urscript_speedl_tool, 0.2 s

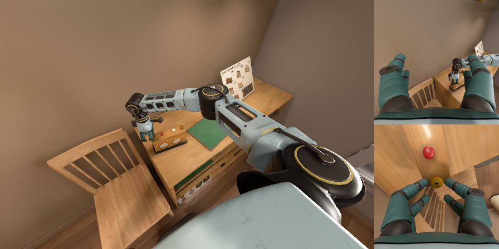R -202 542 396, 0 100 0, 17 0 -99, 30, tips 18 -23 131, 19 23 131, -19 23 131, -19 -22 131. L -374 112 132, 7 14 99, 100 1 -7, 112, tips 19 66 131, 19 -66 131, -19 -66 131, -19 66 131. Base. Head -33 48. Camera 673, 0 75 66, 100 0 0

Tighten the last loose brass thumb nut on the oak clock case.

speedl(in_tool([0.007, 0.037, -0.002, -0.01, 0.00, -2.04]), a=5) # right
rq_move(187) # right
set_thumb([0.000, 0.000, 0.000]) # right
set_index([0.000, 0.000, 0.000]) # right
set_middle([0.000, 0.000, 0.000]) # right
set_ring([0.000, 0.000, 0.000]) # right
speedl(in_tool([0.000, 0.000, 0.000, 0.00, 0.00, 0.00]), a=5) # left
rq_move(0) # left
set_thumb([0.000, 0.000, 0.000]) # left
set_index([0.000, 0.000, 0.000]) # left
set_middle([0.000, 0.000, 0.000]) # left
set_ring([0.000, 0.000, 0.000]) # left
set_base([0.000, 0.000, 0.00])
set_head([0.00, 0.00])
